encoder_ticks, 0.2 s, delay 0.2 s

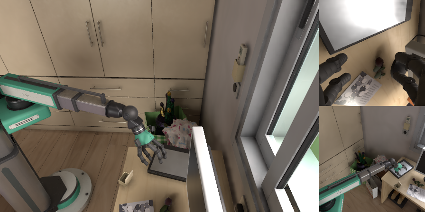R joints 62 81 148 -16 -56 12, 396 -773 126, 6 -60 -80, 34 -74 58, 75, tips 19 -46 147, 18 45 147, -18 45 147, -18 -45 148. Torso joints 742. Camera 12 -1264 923, 51 60 -61, 75 -66 -2
2753,81,148,1863,1409,2187,75,19,-46,147,18,45,147,-18,45,147,-18,-45,148,742

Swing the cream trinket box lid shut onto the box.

2841,32,97,2015,1476,2051,96,19,-56,146,18,56,147,-18,56,147,-18,-56,147,742
